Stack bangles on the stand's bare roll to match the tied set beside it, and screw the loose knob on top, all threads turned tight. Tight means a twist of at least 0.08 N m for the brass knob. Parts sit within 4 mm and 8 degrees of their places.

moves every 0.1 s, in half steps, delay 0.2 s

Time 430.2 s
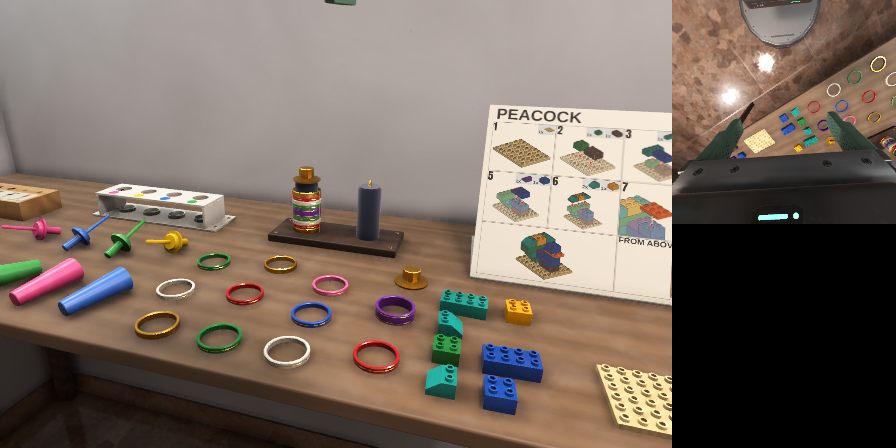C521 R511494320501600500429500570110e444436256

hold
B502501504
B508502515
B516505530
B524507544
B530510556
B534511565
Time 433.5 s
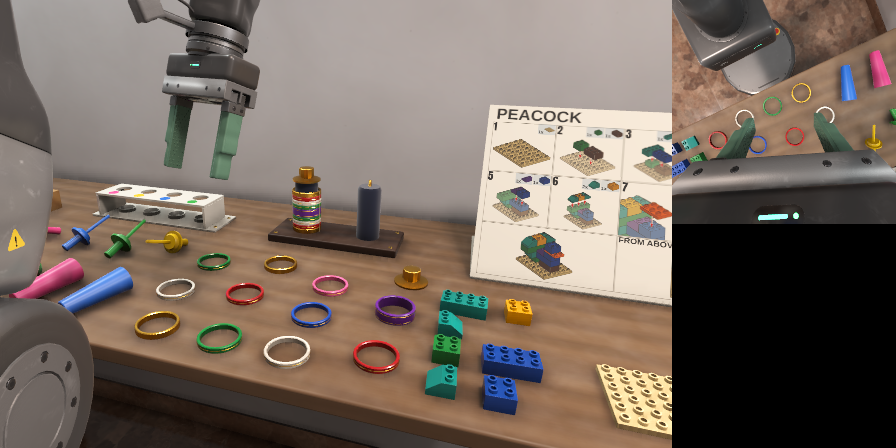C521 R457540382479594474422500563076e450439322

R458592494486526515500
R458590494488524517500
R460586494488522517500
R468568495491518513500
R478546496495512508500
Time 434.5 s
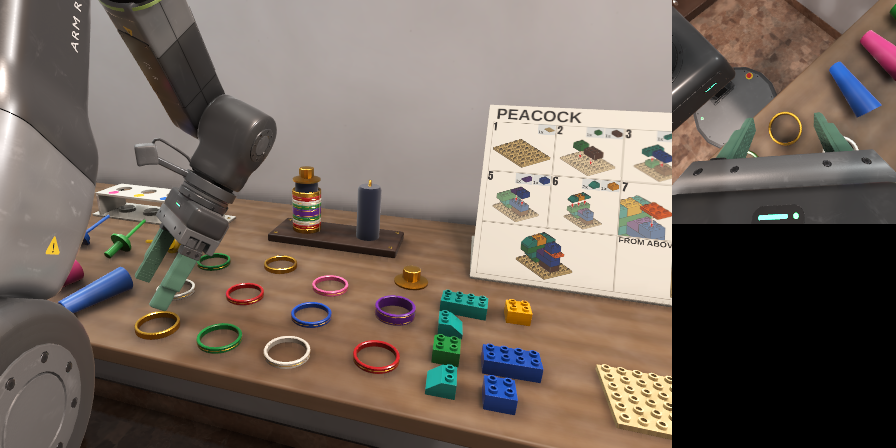C521 R442574380452582469445500583076e452449348

hold
R500498498
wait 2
R498512498
R498526496
R498542496498500500500
R498548496
R498540498
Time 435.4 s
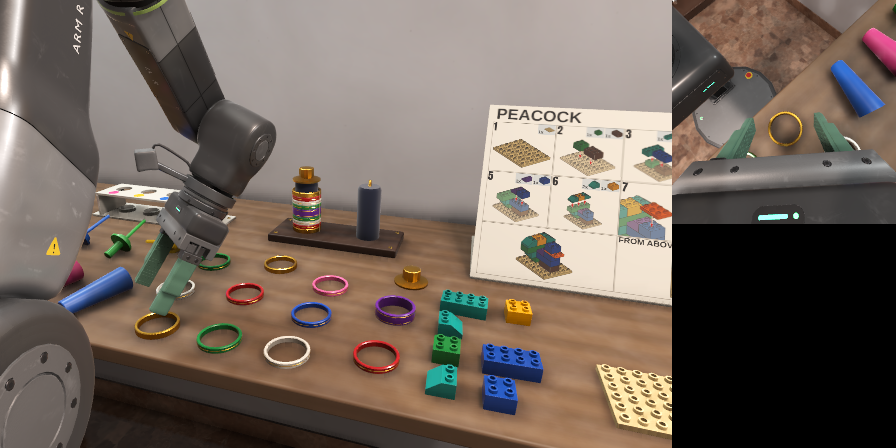C521 R442579380452582468445500583076e452451353

R500526498
R500514498
R500504498
hold
R500498498500500500474
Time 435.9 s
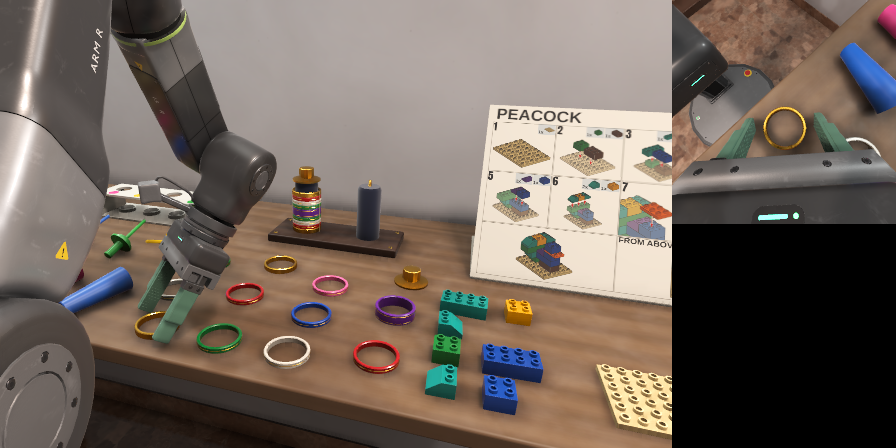C521 R441585380452582468445501583076e453455358

hold
hold
hold
hold
hold
hold
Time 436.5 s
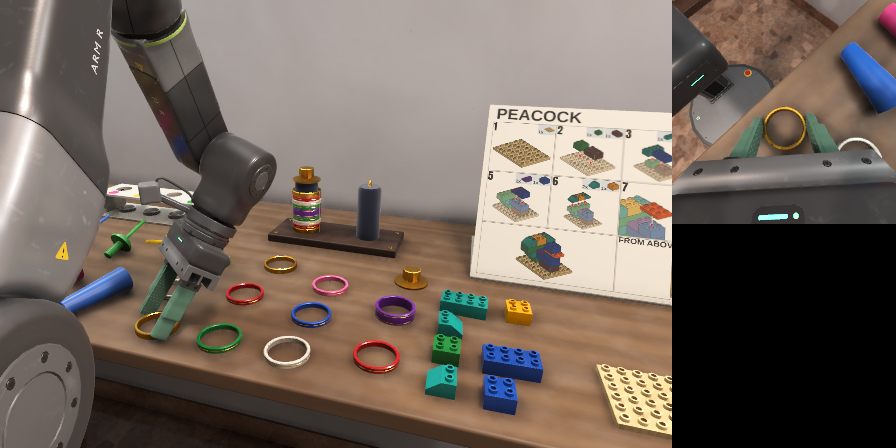C521 R441585379452582468445501583055e453455358

R500498500502500500495
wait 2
R500500498
R500496498
R502480500500502500500
R506460505500504500500
R518436518500510500500
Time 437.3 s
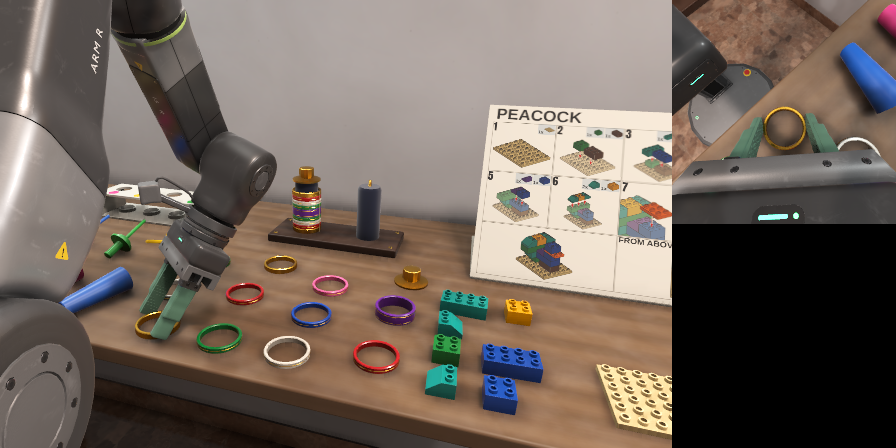C521 R442585380452582468445500583055e453454357

R531420529500518500500
R540412538500522500500
R544414543500524500500
R547420549500526500500
R553428553500526502500
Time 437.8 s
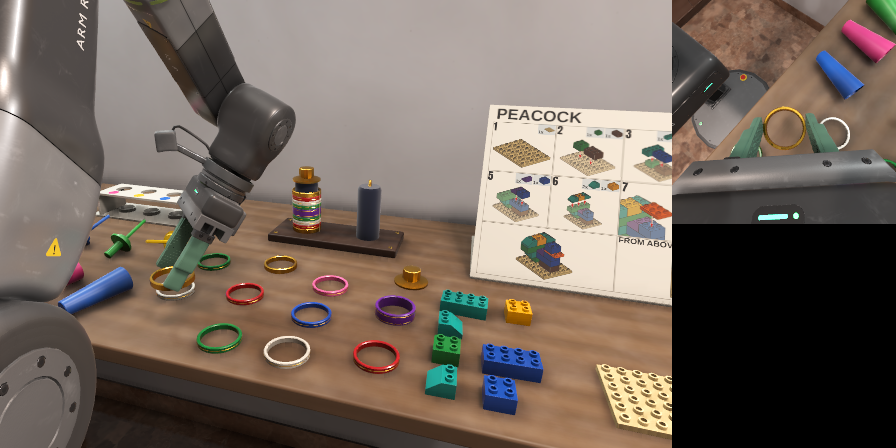C521 R450563388448582477459500591055e456447343

R560440560500526502500
R566452567500528500500
R569464571500528500500
R571474571500528500500
R575480574500528500500
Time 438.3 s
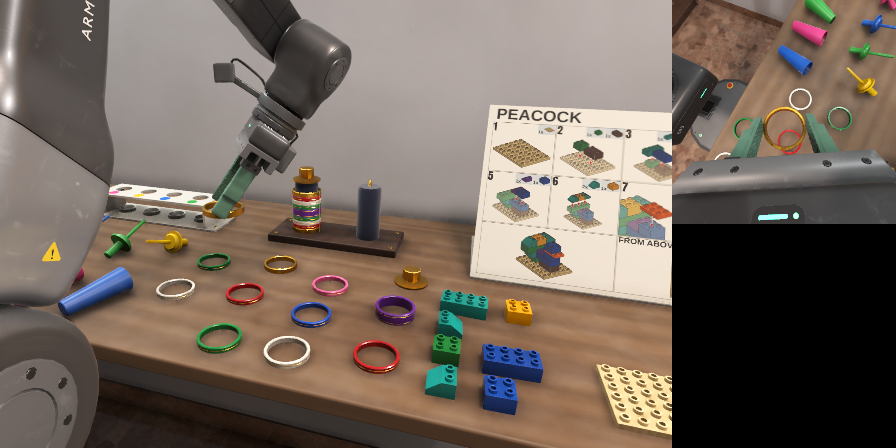C521 R466548405443582490484500599055e463447343

R575486574500526500500
R575492574502526498500
R575496574502526498500
R575498574500526500500
R577500574500526500500
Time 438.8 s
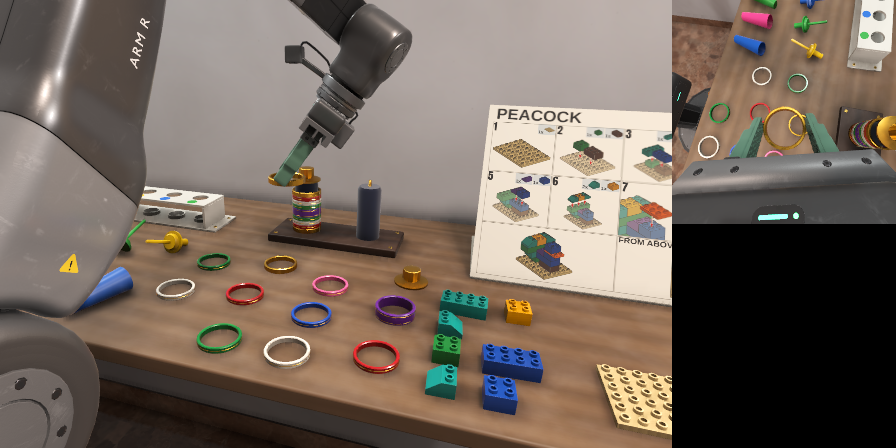C521 R485545424443582503506500600055e474455353

R577504574502526500500
R575506574502528500500
R573512572502528500500
R570516567500528498500
R551522551500524498500
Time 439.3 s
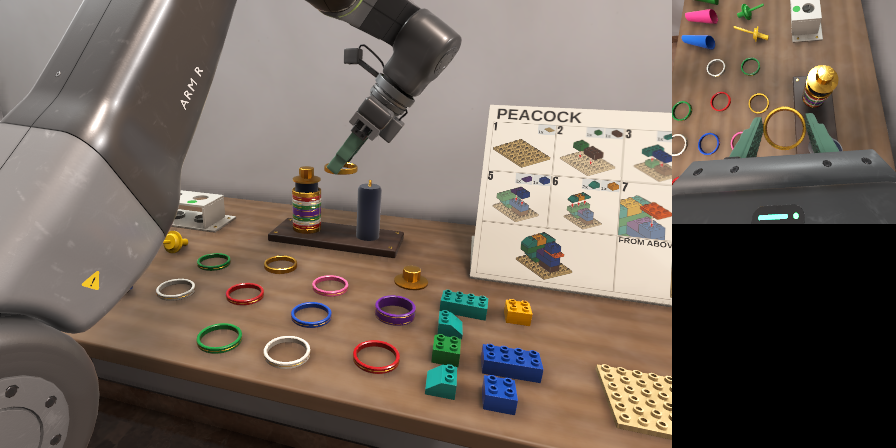C521 R506546444445582517530501595055e486468365

R531524531502518498500
R513516513
hold
R498500500500500500500
hold
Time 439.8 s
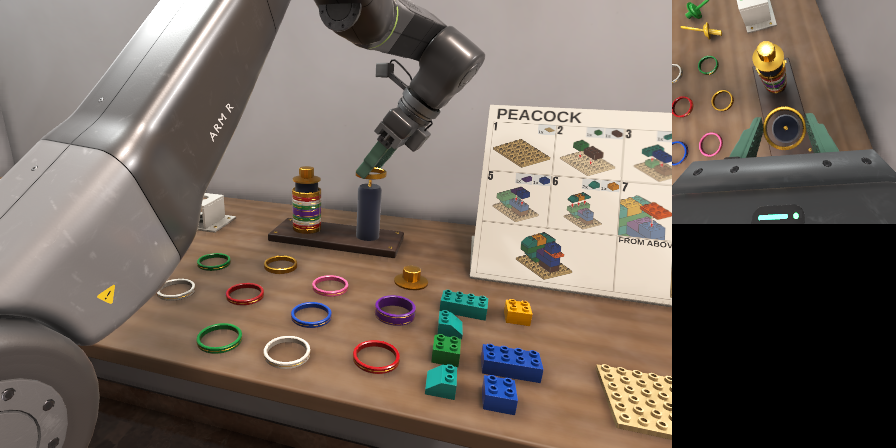C521 R516551454449582526545500589055e490474369

R498502498
R498514498
R498532498
R498548500
R498556500
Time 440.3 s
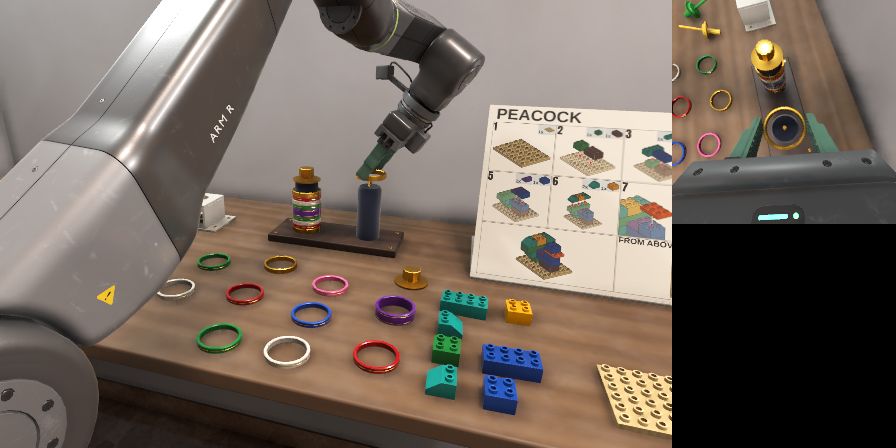C521 R516554454449582526545500589055e491476370

R498562498
R498568498
R498568498
R498566498
R498552498
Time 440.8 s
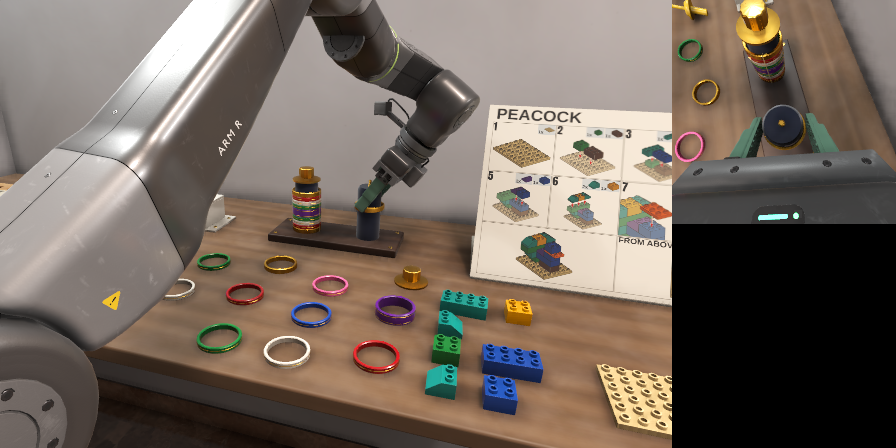C521 R516570454448582526545500590055e493482374

R498536498
R498516500
hold
hold
hold
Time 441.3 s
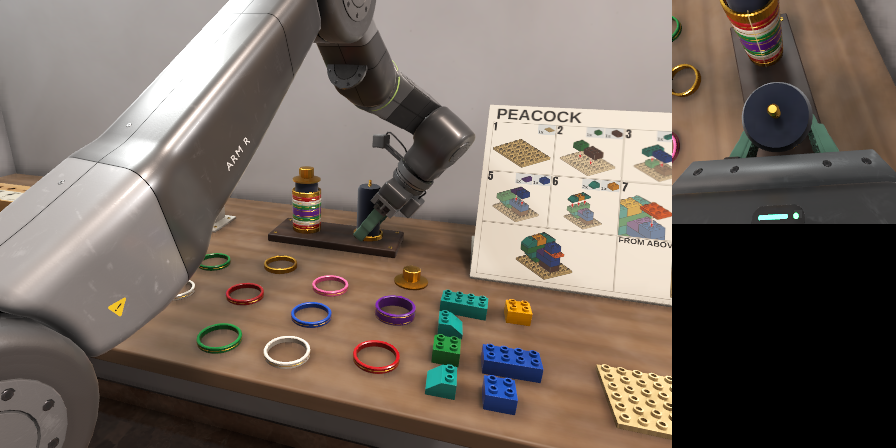C521 R516581454448582526545500589055e494486376

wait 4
R498498498500500500513
hold
hold
hold
R498498500
hold
hold
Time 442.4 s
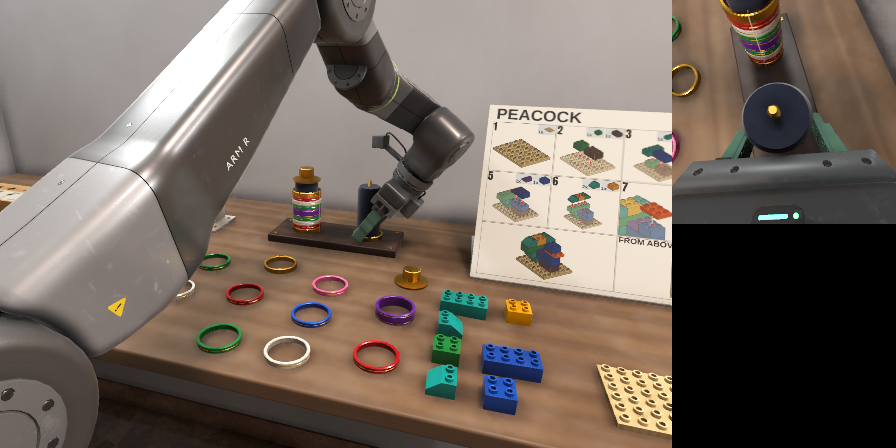C521 R516581454448582526545500589068e494486376

hold
R500480496500500500508
R502458496
R492430495
R478414498
R458408498
R444416497
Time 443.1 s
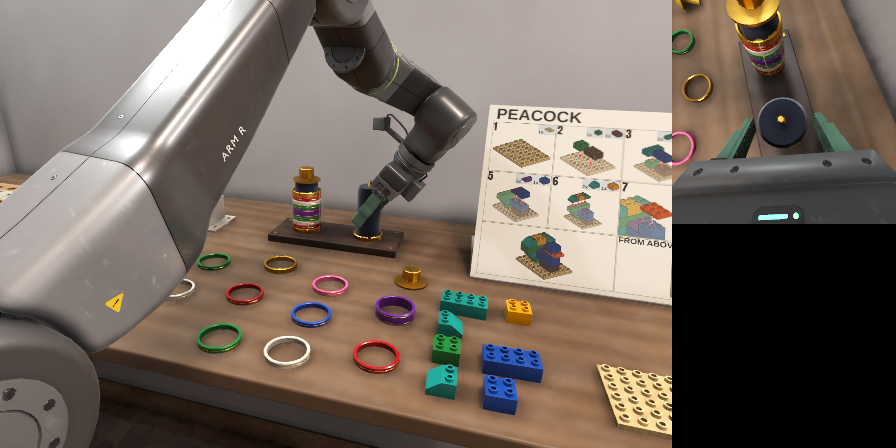C521 R514568454448582526545500589076e491479373

R432436479
R424460458
R424486438
R429506429
R435520423
